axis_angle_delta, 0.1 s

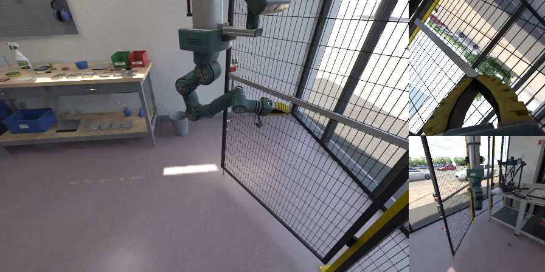R 372 121 1046, 78 61 -17, -46 37 -81, 0. Base. Camera 526 -727 1474, -49 64 -59, 80 60 -2

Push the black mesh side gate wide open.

position: 0.3 4.2 1.2; rotation: 0.00 0.00 1.00 6.0; gripper: 0.1
base: 0.0 0.0 0.0
